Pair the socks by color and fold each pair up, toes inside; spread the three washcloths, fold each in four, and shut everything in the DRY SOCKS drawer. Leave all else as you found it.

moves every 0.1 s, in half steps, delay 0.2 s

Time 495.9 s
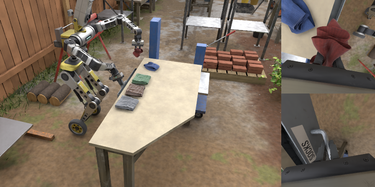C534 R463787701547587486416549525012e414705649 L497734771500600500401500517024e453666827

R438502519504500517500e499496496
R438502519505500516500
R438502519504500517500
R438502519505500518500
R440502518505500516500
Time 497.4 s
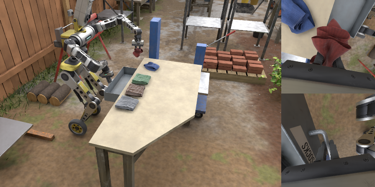C534 R433787710523597493407524528012e411707647 L497734771500600500401500517024e453667827

R469504511504500509500
R458504513503500512500
R457504514504500514500
R454504513504500514500e499504503
R454504513504500514500e499504503
R458504513e498506501
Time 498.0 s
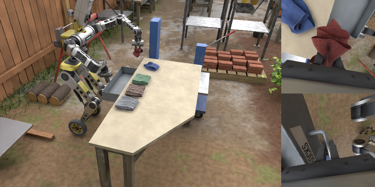C534 R427787712518598494406519528012e411708647 L497734771500600500401500517024e453667827

R466504510504500509500
hold
hold
hold
R480506506503500508500
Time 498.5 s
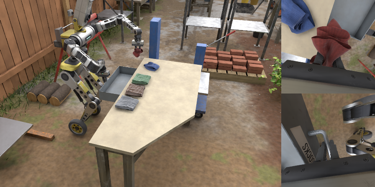C534 R421787714513599496405514528012e411709648 L497734771500600500401500517024e453666827

R472506509
R468506509504500509500
R472506509
R478506507503500508500
hold
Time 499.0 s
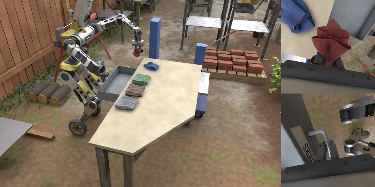C534 R418787714511599497405511528012e410710648 L497734771500600500401500517024e453666827

hold
hold
R480506506502500506500
R472506509504500509500
R469506511504500509500
R472506509503500508500
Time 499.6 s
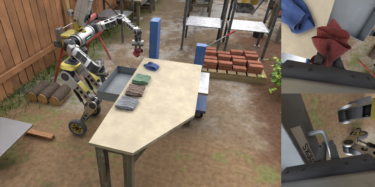C534 R416787715509600497405509528012e410710648 L497734771500600500401500517024e453666827

R478506507503500508500
hold
hold
R480506506502500506500
R472506509503500508500
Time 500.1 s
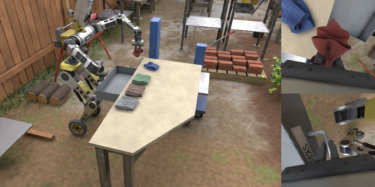C534 R413787716506600498404506528012e410711648 L497734771500600500401500517024e453666827

R469506511504500509500
R472506509504500509500
R478504507
hold
hold
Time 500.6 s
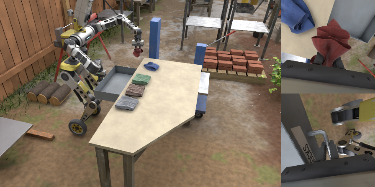C534 R409787717503600499404503528012e410712648 L497734771500600500401500517024e453666827

hold
R483504507
R477504508502500506500
R475504509
R478504507
R483504507
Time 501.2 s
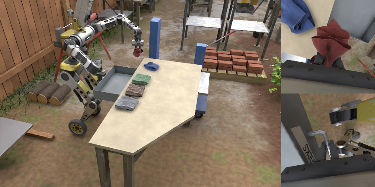C534 R407787718502600499404502528012e410713649 L497734771500600500401500517024e453666827

hold
hold
hold
R491504504503500505518 L498500501500502500500
R492502503 L496498501
R496492501 L488498496500504500500
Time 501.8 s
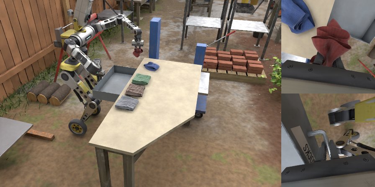C534 R406787718502600499404502528012e409713649 L497734771500600500401500517024e453666827

R502476499 L477500494500506500500
R502452499 L455504486
R502432499e514462496 L435508481500504500500
R503424498499500498500e517456496 L424512476
R506428494498502497500 L421516475500502500500
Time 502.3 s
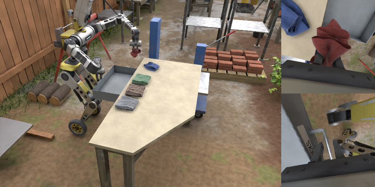C534 R405780718500600501404500528030e410711648 L490734769500600500402500521024e452666829

R510434486497502495500 L423520474500504500500
R513442480497502495500 L426524472e503498493
R513456480497502495500 L439522476500504500500e506498487
R512470485498502497500 L456518481e505500490
R507486493 L477510491498502501500e503502493
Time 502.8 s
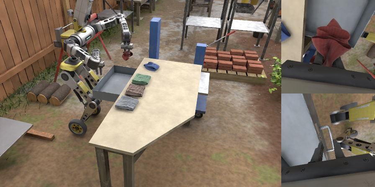C534 R407762715504600498405504530030e412700645 L470739762501600500403500524024e452666830

L493504497
hold
hold
hold
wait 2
L502500499
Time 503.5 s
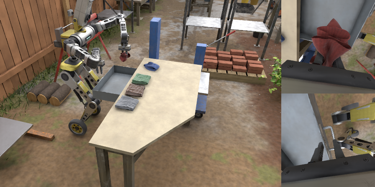C534 R409760713505600498405505530030e412697643 L466741760500600500403500525024e452666829

hold
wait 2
R512490485498502494540 L489510498
R524480467496504491540 L476524492
R539472450494506487540 L462540486500502500500
R550466438492506484540 L455550486500504500500
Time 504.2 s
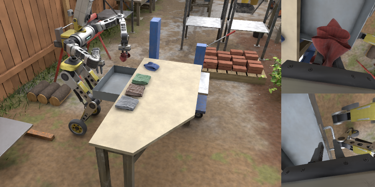C534 R410759712507600497405507531031e411696642 L465742760500600500403500525024e453666828

R556468432491506479539 L455552486
R558472431491508479500 L461552487500502500500
R558482431490508480500 L472552490500504500500
R559488430490508480500e459480470 L480550494e510520479
R561496429491508479500e458486472 L486548497e508520480
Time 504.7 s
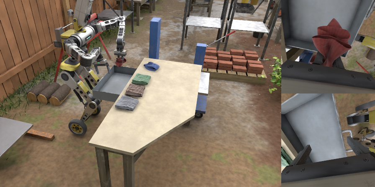C534 R423751696521597490410524535110e400687631 L454754756500600500404500527024e456671823

R562500426490508478500 L492548498
R563502425490508478500 L494550499
R563504425491508479500 L494548499
R563504428491508479500 L496546501
R562504433490508480500 L497542499
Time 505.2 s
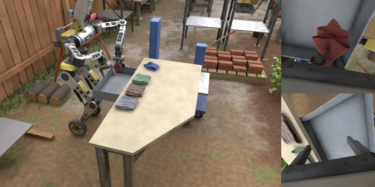C534 R439750677538590479419544539110e389685624 L451768755500600500404500529024e458678818

R558504443491506482500 L499540498
R555504449492506484500e499498498 L499536498
R555502457495504489500 L500532500
R554502462497502492500 L500528500
R552504466498502494500 L500526500
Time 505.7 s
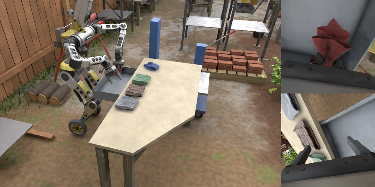C534 R455751660551580469430560540110e385686622 L450779755500600500404500528024e459686815

R548504471498502494500 L500526500
R541504475498502494500 L500524500
R532506479497502495500 L498522501
R525510484498500497500 L500520500e497522502
R518514488 L501518502e494526506
